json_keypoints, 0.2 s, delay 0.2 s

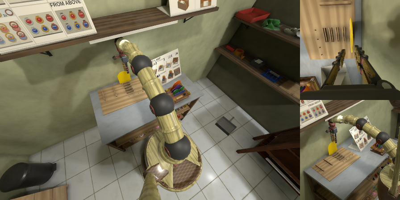R 843 -25 174, 0 0 -100, 100 -5 0, 32. Base. Camera 44 158 873, 46 -26 -85, -49 -87 0
{"arm": {"points": [843.1, -24.7, 294.5, 817.3, -23.9, 174.5, 869.2, -26.7, 174.5]}, "base": [0.0, 0.0, 0.000]}

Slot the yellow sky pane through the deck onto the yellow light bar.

{"arm": {"points": [845.5, 15.1, 294.5, 820.2, 16.6, 174.4, 872.1, 13.8, 174.7]}}
